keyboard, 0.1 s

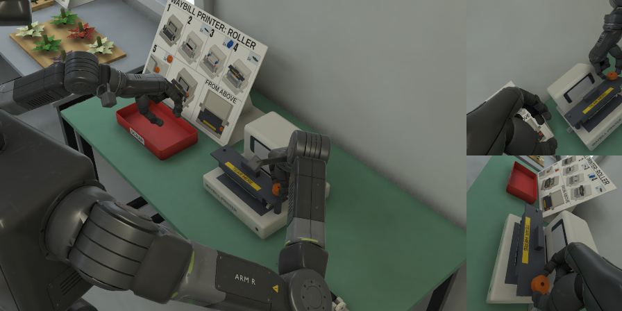R 99 927 934, 1 100 -1, -27 1 96, 10, tips 16 29 124, 16 65 125, 6 43 67, -10 40 60, -21 40 55. L -154 810 1049, 35 94 6, -84 34 -42, 28, tips 15 -25 124, 23 -68 125, 7 -68 125, -10 -40 66, -21 -39 60. Base. Camera 1052, 0 66 75, 100 1 0

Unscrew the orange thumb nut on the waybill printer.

R> r1 q9 x10 thumb -1 -6 2 index -1 7 3
